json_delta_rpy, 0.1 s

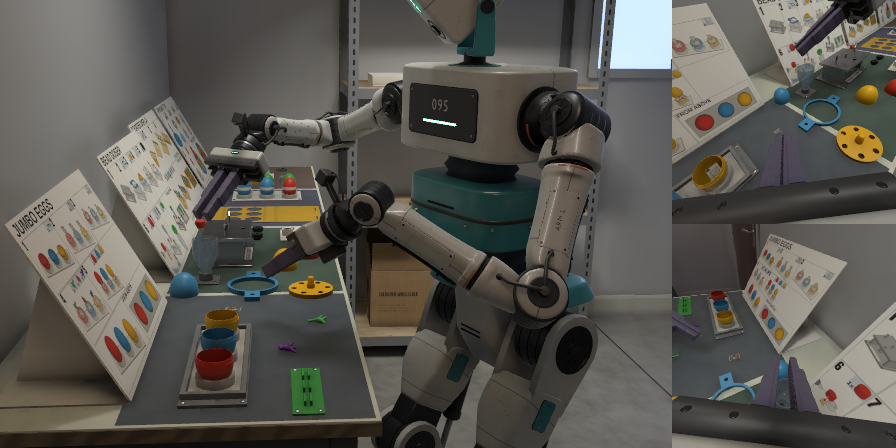R 506 -300 954, 71 41 -57, 50 -87 0, 15. L 473 -60 894, 34 -74 -58, -91 -42 0, 1. Base. Camera 1081 1181 1325, -50 -83 -24, -86 51 1

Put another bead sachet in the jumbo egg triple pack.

{"left": {"position": {"x": 18.7, "y": 16.3, "z": 0.5}, "rotation": {"roll": 0.1, "pitch": -0.1, "yaw": 2.0}, "grip": 0.00}}
